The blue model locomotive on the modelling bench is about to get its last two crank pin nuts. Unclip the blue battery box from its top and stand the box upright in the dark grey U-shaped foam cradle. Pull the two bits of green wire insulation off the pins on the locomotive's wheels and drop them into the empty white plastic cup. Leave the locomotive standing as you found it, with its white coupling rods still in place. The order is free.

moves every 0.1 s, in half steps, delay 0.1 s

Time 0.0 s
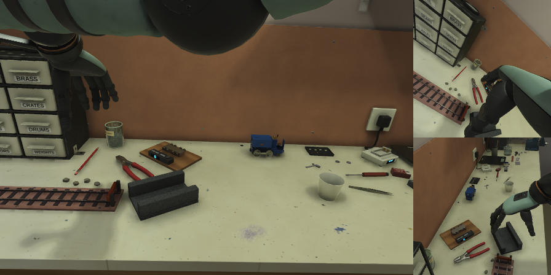C524 R439543372500600500498500600096t515488623i526605624m505606625r484606622l460602603e499492305

hold
Rm500498500
Rm500481499r501490501l500498501
Rm500456485r504458494l505476507
Rm500444462r505436467l511447495
Ri500499500m500457456r504447447l512439468
Rm500480467r501475455l508459453
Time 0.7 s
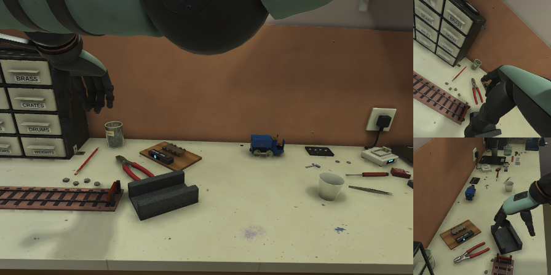C524 R439543372500600500498500600074t515488623i526605625m505549593r489544593l471550599e499492305

Rr500495477l502487464
Ri500501500m500498493r500499493l499501484
Ri500499500m500500495r500500495l500501494
R503502503t500503501i499492501l500500496
R511504505t500507501i499488501
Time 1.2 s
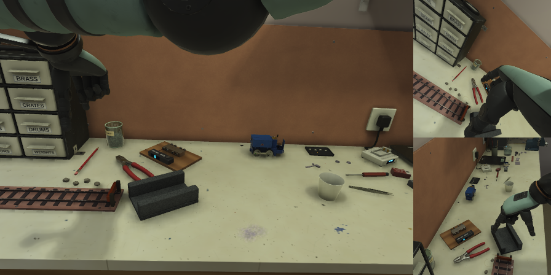C524 R439543372500600500498500600069t515488623i526602625m505543575r489540567l473538561e499492305

R511504505t500510501i499488500
Rt500511501i499489496
Rt500510498i499489491
Rt500511493i499490487
Rt500511489i499490488
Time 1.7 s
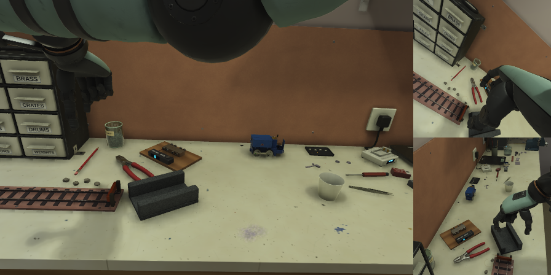C524 R440544373500600500498500600043t515505623i524582617m505544574r489540566l473537560e500493306

R500504500t500511486i499491493
R502516500t500510490i499490497e500516500
R502532500t500510494i499490499e500534500
R500540500t500510498i499489500e500542500
R498536500t500510499i499489499e498538500
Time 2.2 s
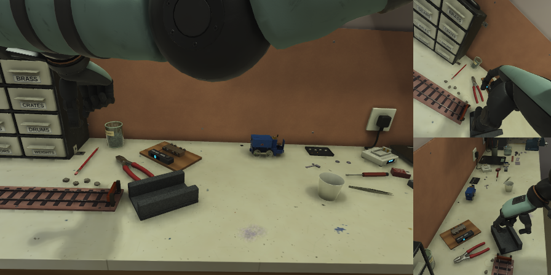C524 R440549373500600500498500600021t515519609i523568610m505544574r489540566l473537560e500497306

R500526500t500510500i499493500e500528500
Rt500508500i499495500
Rt500506500i500496500
Rt500506500i500497500
Rt501498499i500496498
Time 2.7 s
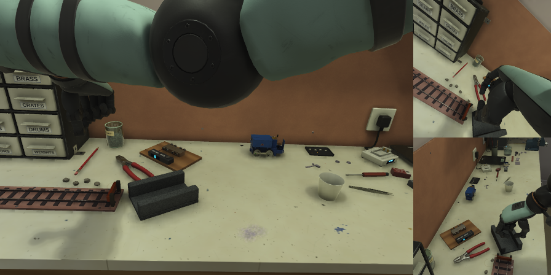C524 R440553373500600500498500600002t515533609i522557610m505544574r489540566l473537560e500503306

Rt500497500i500499500
Rt500500499
R501500504t500503500
R503502511500496498500t501510496i500493496m500500498r500500498l500500498
R507506522501494496500t500502500i500501500m500500501r500501500l500500499
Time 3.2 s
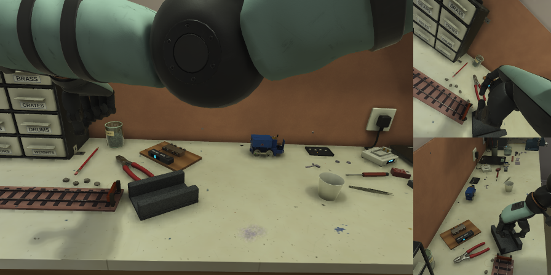C524 R441553374501600500497500600000t516535608i522555609m505544574r489540566l473537559e500503306

R513510532503492497500t499501501m500500501l500501500
R517512541503490495500t499499502m500500501r500500501l500500501
R523516549504486493500
R525516558504482491500
R534520564505480489500
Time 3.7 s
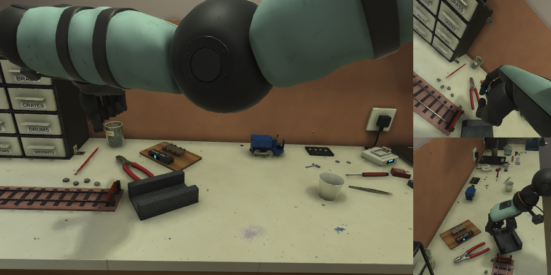C524 R445556384506600503487498599000t515536608i522557609m505544574r489540566l473537560e503505311

R536522571505480489500
R546526573505478489500
R553528577507474487500
R557530578508472485500
R563532577506470485500
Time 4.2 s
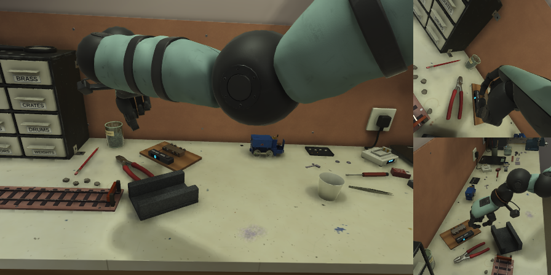C524 R459564407518598512463496593000t515536608i522557609m505544574r489540566l473537560e516513322

R570534577506470485500
R574534574508468485500
R575530570510468486500
R578526567510468486500
R575520562511468488500
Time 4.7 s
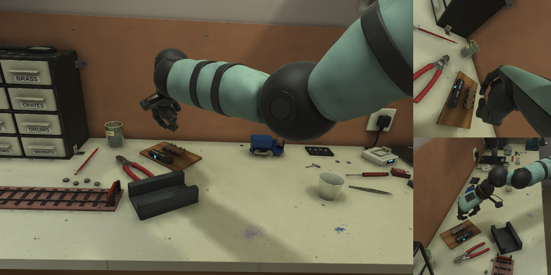C524 R480572427527593525436498577000t515536608i522557609m505544574r489540566l473537560e532521330

R574514557513468491500
R572510551514470493500
R571508544516470494500
R570506534516470494500
R570506525514470493500
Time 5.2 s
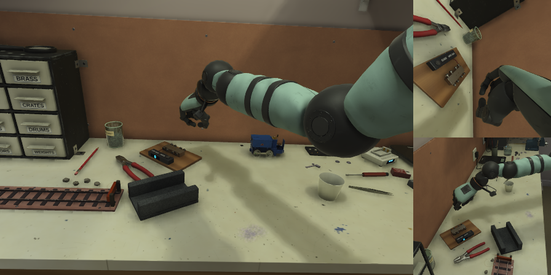C524 R498574440525587543418495557000t515536608i522557609m505544574r489540566l473537560e546527332

R570506517514470493500
R568506509514470493500
R566506500514470495500
R561504494514472495500
R559504486512474495500
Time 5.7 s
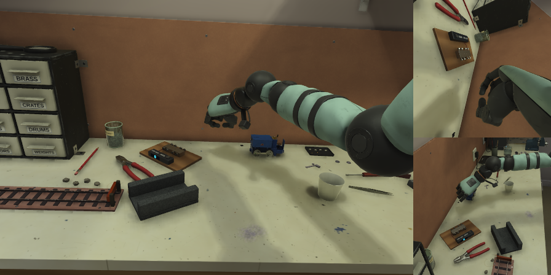C524 R518575444515577562404495529000t515536608i522557609m505544574r489540566l473537560e564534330

R554504480511474497500
R553506476511476497500
R548504473509478496500
R543506469507480496500
R538504472509482498500
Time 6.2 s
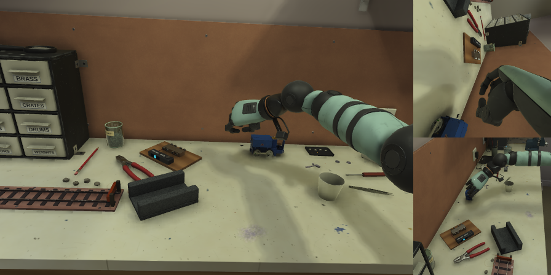C524 R531576437503570571400498507000t515536608i522557609m505544574r489540566l473537560e575537325

R534504469507482498500
R530502472507484498500
R525502475506486499500
R521504474504488499500
R517500480502492499500
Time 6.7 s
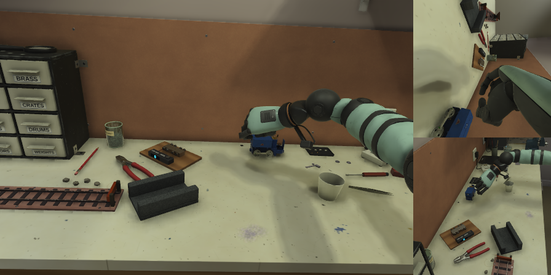C524 R538577429494565576400499493000t515536608i522557609m505544574r489540566l473537560e580539321

R512500484502494499500
R509502490
R505502495500496500500
R500500498
R500498502500500500500
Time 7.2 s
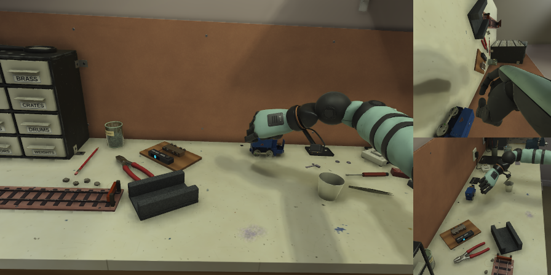C524 R540577427491564576401500488000t515536608i522557609m505544574r489540566l473537560e582540320

hold
hold
R503524511
R507546522
R508550527
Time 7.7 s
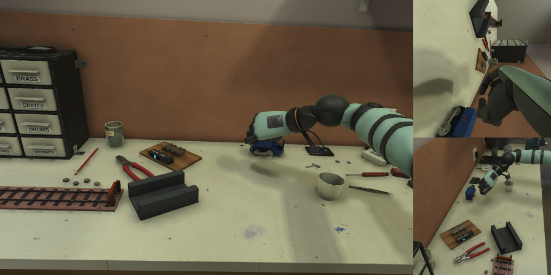C524 R541582429491565576401500489000t515536608i522557609m505544574r489540566l473537560e582539322

R508544527502502500500
R505536520
R503526513
R502514507
R501504502
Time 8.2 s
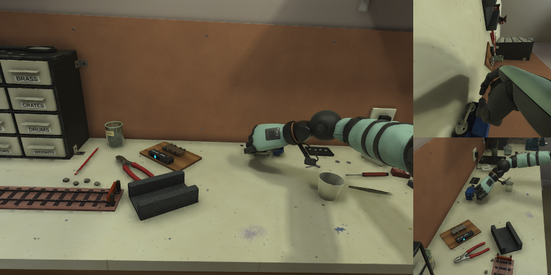C524 R542590434492564576401500489000t515536608i522557609m505544574r489540566l473537560e582536327

hold
hold
R501510506
R499520514
R498522518
R500522516499500498500
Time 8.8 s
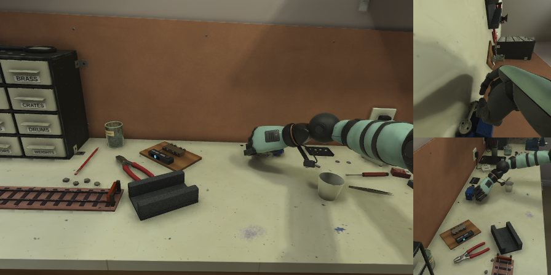C524 R542593436492564576401500489000t515536608i522557609m505544574r489540566l473537560e582534331

R500516516
R500506518
R501502511
hold
hold
